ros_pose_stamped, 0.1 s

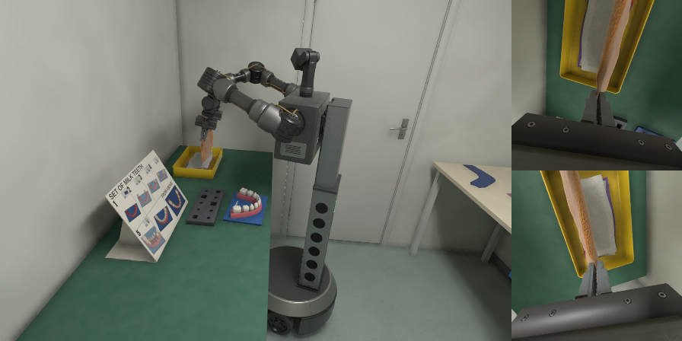R 631 -135 1021, 18 5 -98, 94 29 19, 4. L 576 43 1021, 18 6 -98, -94 -28 -19, 4. Base. Camera -210 1432 1588, 29 -86 -43, -94 -34 6
right_pose: {position: {x: 0.6313, y: -0.1349, z: 1.0215}, orientation: {x: 0.591, y: 0.801, z: 0.076, w: 0.057}}
right_gripper: {position: 0.0038}
left_pose: {position: {x: 0.5758, y: 0.0431, z: 1.0207}, orientation: {x: -0.799, y: 0.593, z: -0.056, w: 0.079}}
left_gripper: {position: 0.0038}
base: {forward: 0.0000, left: 0.0000, turn_left: 0.000}

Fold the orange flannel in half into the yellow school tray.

right_pose: {position: {x: 0.6717, y: -0.1384, z: 1.0162}, orientation: {x: 0.594, y: 0.792, z: 0.112, w: 0.085}}
right_gripper: {position: 0.0000}
left_pose: {position: {x: 0.6185, y: 0.0398, z: 1.0159}, orientation: {x: -0.793, y: 0.593, z: -0.083, w: 0.109}}
left_gripper: {position: 0.0000}
